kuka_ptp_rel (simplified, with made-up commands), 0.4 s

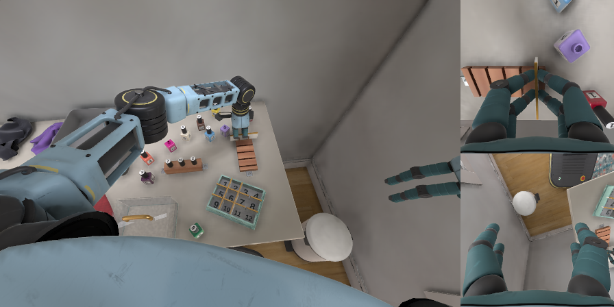R joints 135 95 -118 134 -81 106 131, 321 -365 295, 0 0 -100, 0 100 0, 112, tips 19 -66 131, 19 66 131, -19 66 131, -19 -66 131. L joints 73 10 -95 48 83 -73 -121, 574 68 54, 0 0 -100, 95 33 0, 0, tips 19 5 130, 19 -8 130, -19 -7 131, -19 6 130. Torso joints 777. Base. Camera 121 -13 645, 51 14 -85, 23 -97 -2

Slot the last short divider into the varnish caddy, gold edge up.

R: PTP_REL {A1 -0.02, A2 0.03, A3 -0.02, A4 -0.02, A5 -0.04, A6 -0.02, A7 -0.05}
L: PTP_REL {A1 5.52, A2 9.87, A3 -1.83, A4 25.37, A5 -0.14, A6 -3.35, A7 28.40}
L: SET_thumb({thumb_x 0.1, thumb_y 0.3, thumb_z 1.1})
